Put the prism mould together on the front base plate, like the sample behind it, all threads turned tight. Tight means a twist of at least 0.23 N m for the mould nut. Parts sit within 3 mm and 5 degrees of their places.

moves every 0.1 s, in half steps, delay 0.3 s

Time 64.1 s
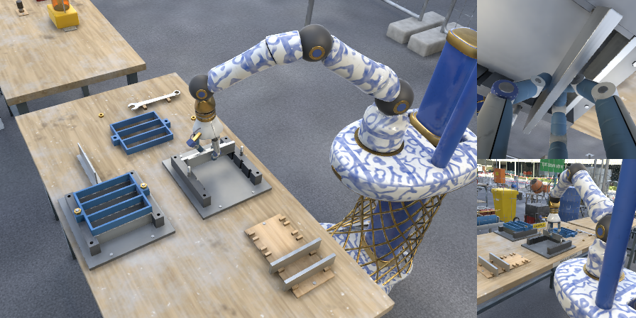C543 R494738513511599501449504586005t500486647i507506644m496506644e560640514

R502500501m511489491
R502500501499500502500
R502500501
R503500502
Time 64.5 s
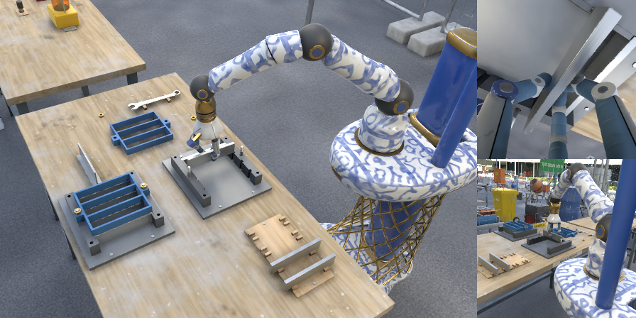C543 R494740513509600500450505586005t500486647i507506644m496506644e560640515

R503502502
R500504500501500498500
R498510499502500497500
R498518499502500497500
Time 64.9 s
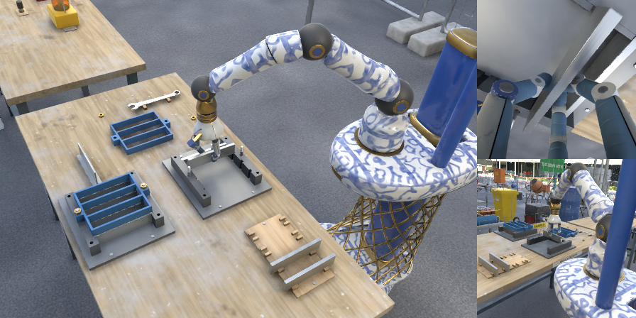C543 R494740514509600500450505586005t500486647i507506644m496506644e561640515

R500524500i487491491m512489490
R498526499501500498500
R500526500t500517491
R502526501i487490491m513488490
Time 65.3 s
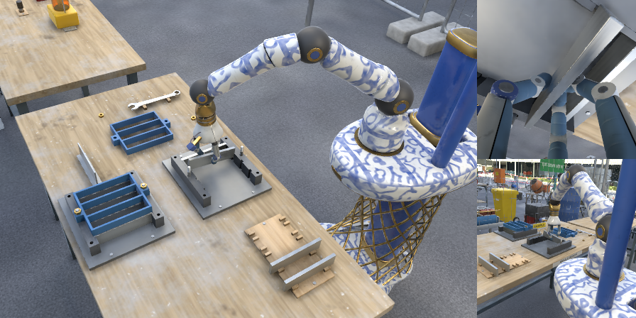C543 R494744514511599501450505586005t500486647i507506644m496506644e559643514

R502526501t500519490i485489489m515487488
R502520501i484488488m516487487
R502518501m516487487
Rt500520489
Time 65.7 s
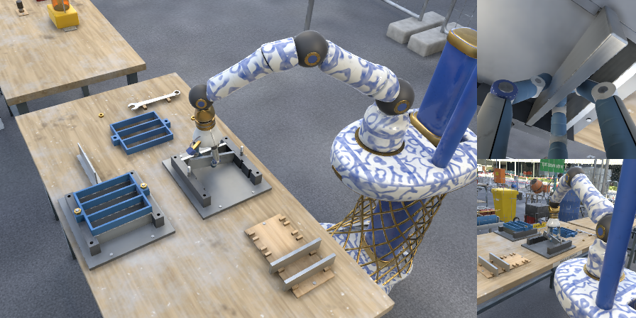C543 R494747513511599501450504586004t500486646i507506644m496507644e557645514

Ri483488488
Rm517487487
R502512501
R502496501
R502474501501500498500i483488487
R502446501505500493500i483488487
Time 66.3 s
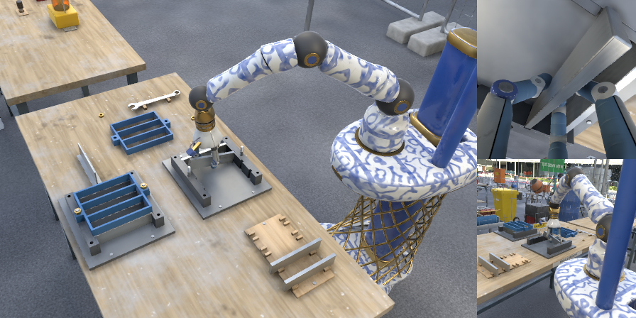C543 R494748513511599501450505586004t500486646i507506643m496506643e557645514

R502430501508500489500t500520489i483488488m516487487
R502464501511500481500t500519489i484489488m515487487
R500506500515500476500t500519490i485489489m515487488
R498526499515500479500t500518490i485490489m514488488
